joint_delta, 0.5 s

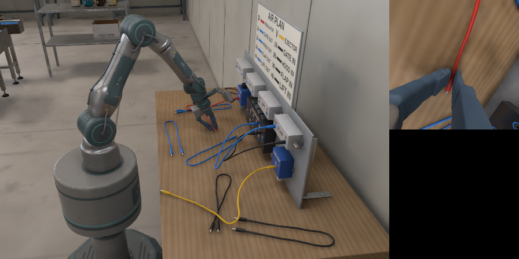R joints -33 26 119 -27 14 131, 515 280 811, 38 11 -92, 88 26 40, 9. Torso joints 49. Base. Camera 414 -1222 1663, 0 87 -50, 100 -1 -1

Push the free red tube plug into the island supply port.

R501472491560536438496 B500500500
